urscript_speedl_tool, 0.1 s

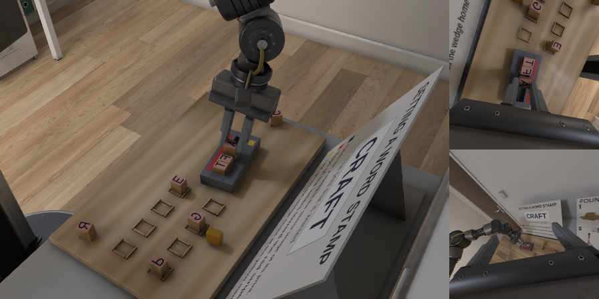R -263 201 387, 92 34 18, 6 34 -94, 110. L -1 601 634, -23 96 -18, -90 -14 41, 23. Camera 680, -2 70 71, 100 3 0

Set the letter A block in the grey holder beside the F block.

speedl(in_tool([0.000, 0.000, 0.000, 0.00, 0.00, 0.00]), a=5) # right
rq_move(0) # right
speedl(in_tool([-0.004, -0.003, 0.016, 0.00, 0.00, 0.00]), a=5) # left
rq_move(255) # left
